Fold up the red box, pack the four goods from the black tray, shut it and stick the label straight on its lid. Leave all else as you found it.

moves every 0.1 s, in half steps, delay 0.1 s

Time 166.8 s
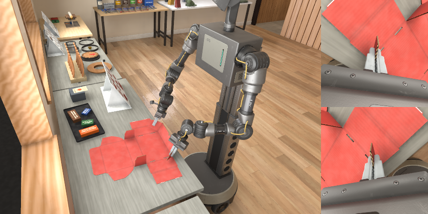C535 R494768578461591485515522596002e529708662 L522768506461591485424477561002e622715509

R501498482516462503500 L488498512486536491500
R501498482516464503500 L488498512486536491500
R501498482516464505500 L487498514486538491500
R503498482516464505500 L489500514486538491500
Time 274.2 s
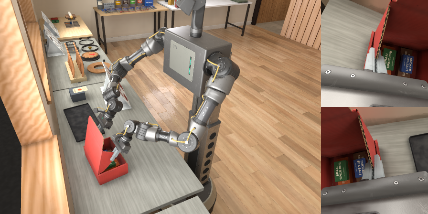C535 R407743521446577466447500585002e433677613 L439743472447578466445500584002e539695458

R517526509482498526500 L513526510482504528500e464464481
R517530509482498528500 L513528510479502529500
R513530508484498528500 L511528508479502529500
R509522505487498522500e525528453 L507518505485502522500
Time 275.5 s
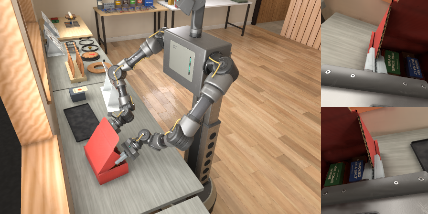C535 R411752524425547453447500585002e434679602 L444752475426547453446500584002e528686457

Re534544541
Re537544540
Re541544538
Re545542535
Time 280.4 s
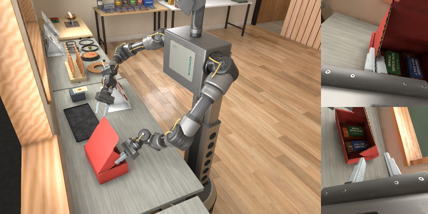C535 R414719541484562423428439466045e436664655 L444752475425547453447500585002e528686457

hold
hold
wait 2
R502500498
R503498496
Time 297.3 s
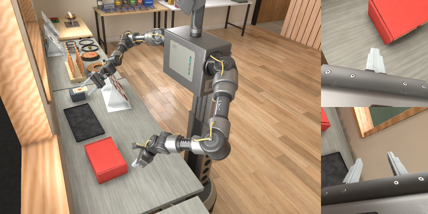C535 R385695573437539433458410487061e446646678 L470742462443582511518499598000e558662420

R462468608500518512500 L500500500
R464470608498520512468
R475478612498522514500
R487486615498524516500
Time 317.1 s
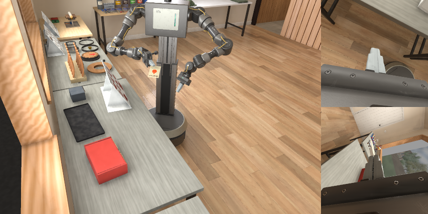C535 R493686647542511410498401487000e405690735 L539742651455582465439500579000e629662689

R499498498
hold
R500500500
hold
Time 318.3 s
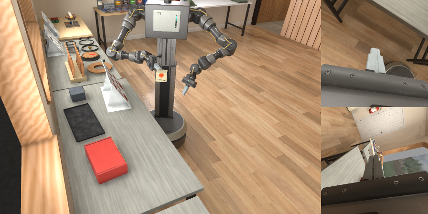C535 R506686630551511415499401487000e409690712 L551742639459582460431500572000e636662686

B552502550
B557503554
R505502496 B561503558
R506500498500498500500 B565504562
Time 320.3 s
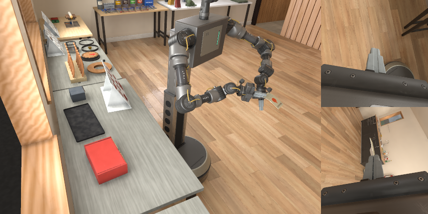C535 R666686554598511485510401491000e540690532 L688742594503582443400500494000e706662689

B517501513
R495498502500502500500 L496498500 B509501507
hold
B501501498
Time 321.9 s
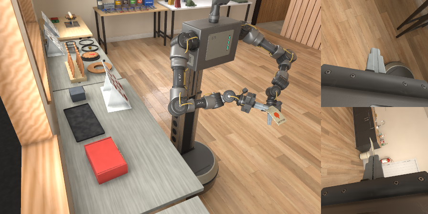C535 R652686516591511461507401489000e529690524 L683742549489582444402500519000e725662641

B526498422
B527498418
L498500498 B528498415
R498500498 B528497413
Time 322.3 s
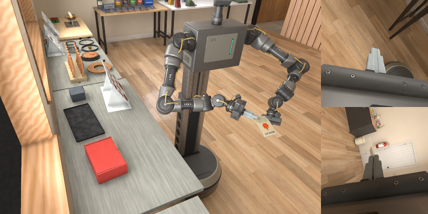C535 R629686493581511442505401487000e511690527 L667742519478582447408500539000e727662601

B529497410
R496500501 B530497410
L498498500 B531497411
B531496410
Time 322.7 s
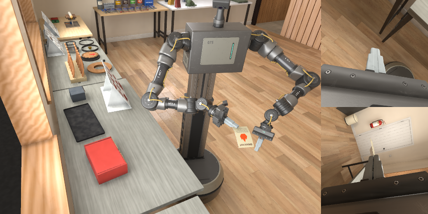C535 R600686476566511426502401487000e491690536 L643742493467582454419500558000e719662554

B531496409
B531496411
B531496413
B531496414
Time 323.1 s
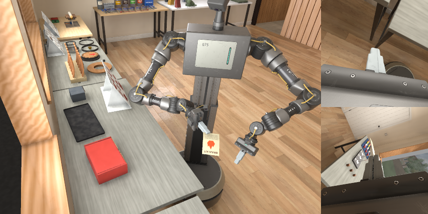C535 R562686463544511411498401487000e472690551 L608742469455582464437500578000e697662508

B530496417
B530496418
B529497421
B528497425
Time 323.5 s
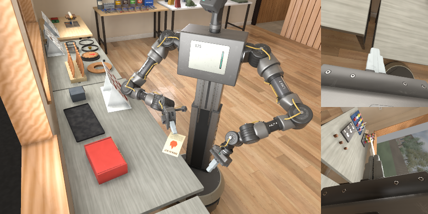C535 R518686462516511402494401488000e458690570 L563742454447582479463500593000e664662469

B528497426
B527497428
B525497433
L502500501 B524497435
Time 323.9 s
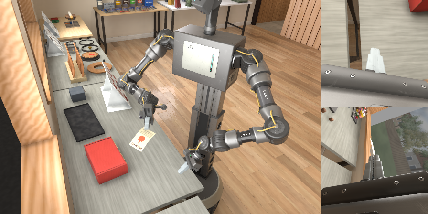C535 R484686470494511401492401489000e451690588 L526742452444582491485500599000e628662443

B522497439
B520498445
R504498501 B519498448
B518498451
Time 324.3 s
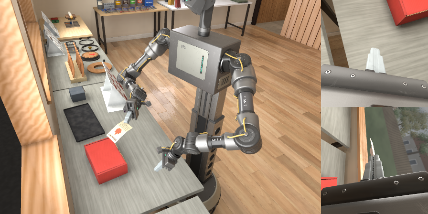C535 R459686482476511404490401491000e447690605 L497742456443582502503500600000e594662429

B516498456
R500500500 B514498461
L502498500 B512498466
B510498472
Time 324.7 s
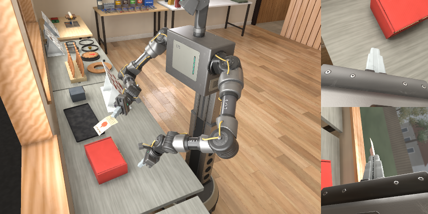C535 R442686493463511408489401492000e447690617 L476742462444582509516500599000e567662422

R502498498 B508498478
B506498483
R502498498 L502500498 B504498487
B502498492
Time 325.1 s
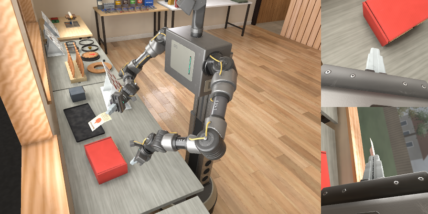C535 R434686499457511410488401493000e448690623 L467742466444582513522500597000e554662420

hold
hold
R497544506 L470500503 B500500500
R493590509 L437504506500498500500
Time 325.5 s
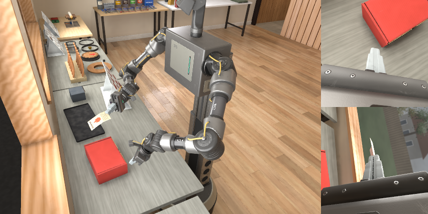C535 R434686499457511411488401494000e448690623 L466742466445582513523500597000e552662420

R488614515 L419504508500496500500
R488610515500498500500 L423504506
R492612517e525518509 L423502508498496500500
R496610516e526520503 L425504507
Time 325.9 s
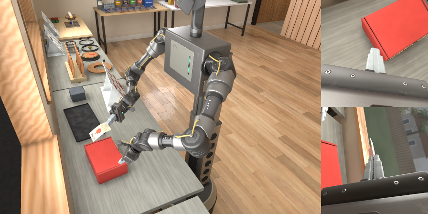C535 R432709502458511410488401493000e454695627 L450743468444582512521500598000e541664425

R496610516e528522497 L425504507500496500500
R494610516500500498500 L425504505500496500500
R489610513 L423502507
R489602507 L427502507498498500500e439494546
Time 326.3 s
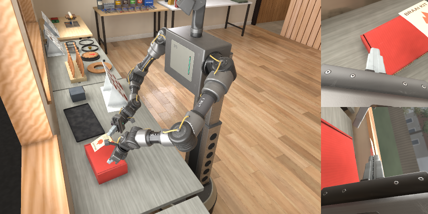C535 R431732505458511410488401493000e460699626 L434744469444582511519500598000e528664434

R494564503500500500500 L457502504e463494529
L484500500e487496511
hold
L502498500
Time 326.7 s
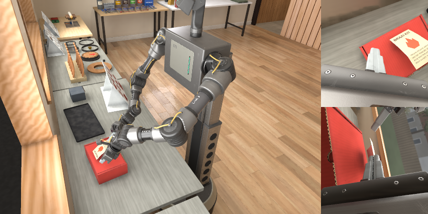C535 R429743506458511410488401494000e465703621 L426745470444583510518501598000e519664440

hold
hold
hold
R498500502 L500500500
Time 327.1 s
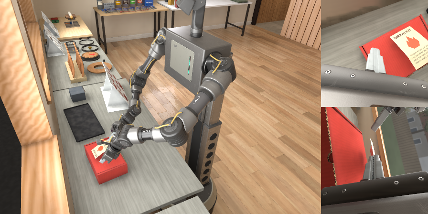C535 R430743506458511410488401493000e465703622 L427744470444582510518501598000e519664440

hold
L500500500
hold
hold
R508528497 L479506532502500502500
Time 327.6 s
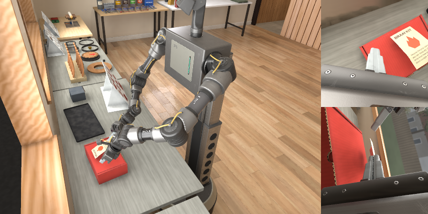C535 R429743506458511410488401493000e465703622 L426745470444582510518501598000e519664440

R517552494 L460510564
R516554498 L450516582
R508536503 L452520576
R506528505 L459542568e456520580
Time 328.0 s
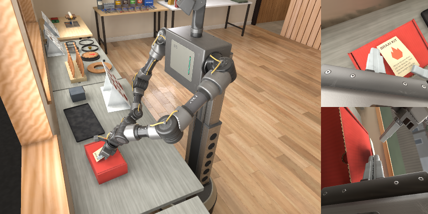C535 R432750505458511410488401493000e469706617 L421746478443582510518500598000e513666449

R506526505 L469558553e464524583
R506516503 L485556529e482524565
R502504500502502500515 L497542510e494520538
R500494498 L500522498e500510516
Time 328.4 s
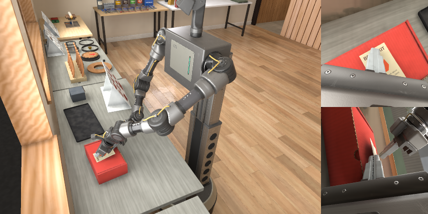C535 R433756506458511410488401493000e472707615 L413757491444582510518500598000e505671465

R500490498500500500500
hold
R500498500
hold
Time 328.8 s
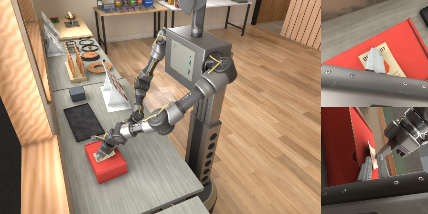C535 R433755506457511410488401493015e471707616 L413758491443581510518500598000e505672467

hold
hold
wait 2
R501500508
R506498519
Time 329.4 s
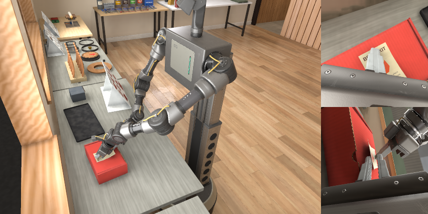C535 R433754506457511410488401493015e471707616 L413758491443582510518500598000e505672467

R510498525
R510498523
R508498523
R507496527
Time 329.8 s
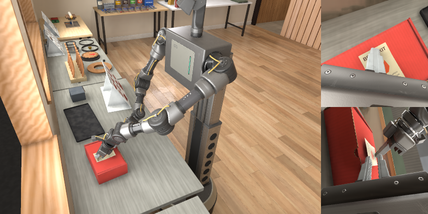C535 R435754510458511410488401493015e472707621 L413758491443582510518500598000e505672467

R501478550
R493458574500500500540 L500506498
R473452588500500500540 L500496498
R457458588500500500540e464454585 L504486500
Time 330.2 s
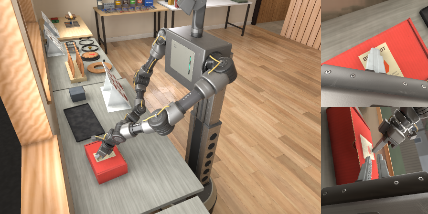C535 R436749520457512410488401493015e470704633 L413758491443581510518500598000e505672467

R447460587498500500540e462448577 L523486512
R449460586498498500540 L542496522
R451460586500498500540 L536512518
R454462580500500502540 L515518508
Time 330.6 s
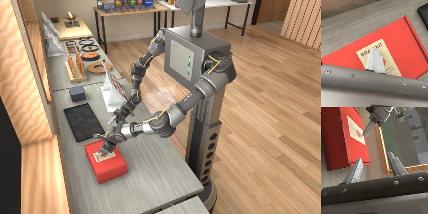C535 R426741539457512410487401493068e462694650 L417757494443582510518500598000e508672462

R469478551500500502528 L502504502
R486492521498500500500 L502486504
L521484512
L542496520
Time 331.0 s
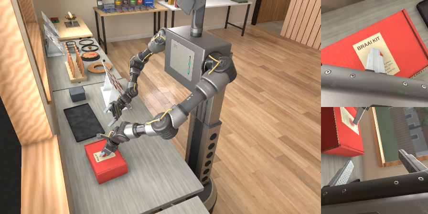C535 R420736550458512410488401493110e460686659 L419758495443582510518500598000e510673461

L536514518
L515522510e504510504
L500504504e498498500
L502484502e499490488
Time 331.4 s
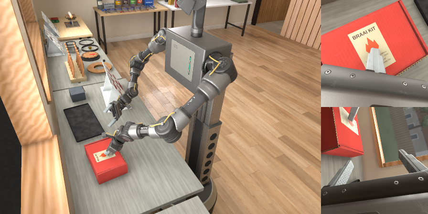C535 R420735550457511410488401493110e460687659 L426759498443582510518500598000e513676458

L521484512
R502500498 L542496522
L536514520
L513524507
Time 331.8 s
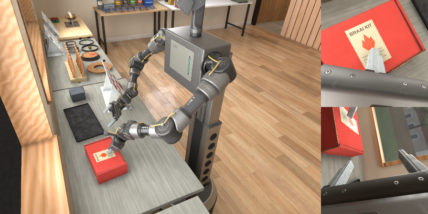C535 R419736550457511410488401493110e460687659 L430757501444582510518500598000e515676455

L500520502
hold
L500510500
hold
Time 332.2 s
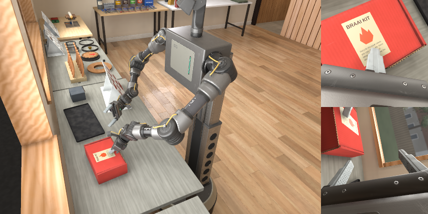C535 R420736550457511410488401493110e460687659 L431759502443582510518500598000e516677456

hold
hold
L507478487
L517448472500500498540e513470451
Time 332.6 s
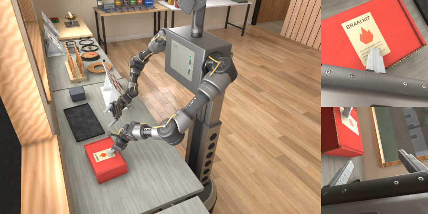C535 R420736550457511410488401493110e460687659 L431759502443581510518500598000e516677456

L530440443502500500540e529462430
L546458420502500500540e548468422
L553470407500500500540e560472421
L553472407500500500540e561470428
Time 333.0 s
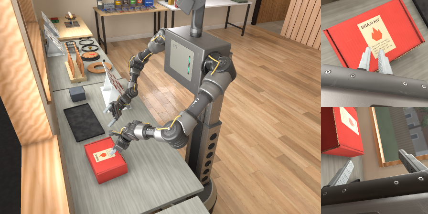C535 R419736550457511410488401493110e460687659 L437750491443582510518500598026e522672443

L551474411500500500540e565468432
L551474409500500500540e568468438
L551474411500500500540e570466443
L549474414500500500526
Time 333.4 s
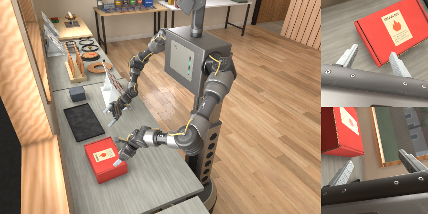C535 R420736550457511410488401493110e460687659 L447745474443582510518500598076e536665429

L533484445
L512494481
hold
hold
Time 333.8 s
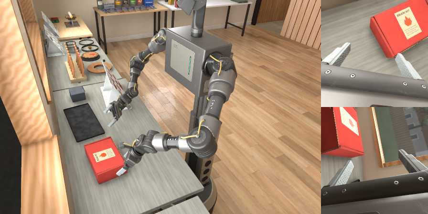C535 R420735550457511410488401493110e460687659 L455740460443581510518500598109e545661422

L500500500
hold
L504500496
hold
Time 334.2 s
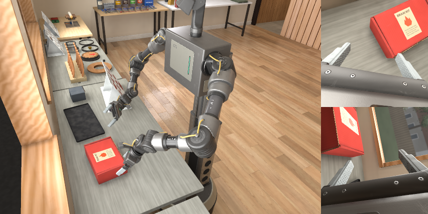C535 R419736550457511410488401493110e460687659 L455740460443582510518500598109e545661422

hold
hold
hold
hold
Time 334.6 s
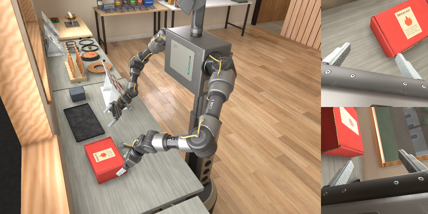C535 R420736550457511410488401493110e460687659 L455740460443582510518500598109e545661422

hold
hold
hold
hold
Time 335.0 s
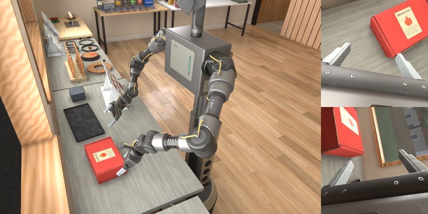C535 R420736550457511410488401493110e460687659 L455740460443582510518500598109e545661422

hold
hold
hold
hold
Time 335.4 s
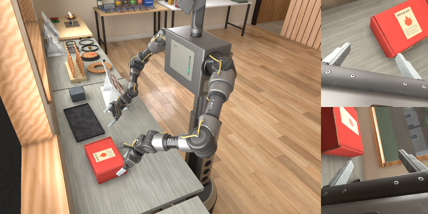C535 R420736550457511410488401493110e460687659 L455740460443582510518500598109e545661422

hold
hold
hold
hold
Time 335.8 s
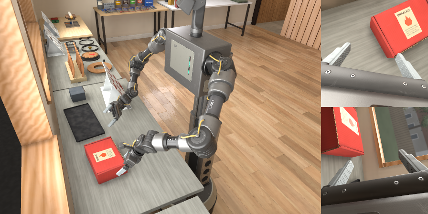C535 R420736550457511410488401493110e460687659 L455740460443582510518500598109e545661422

done
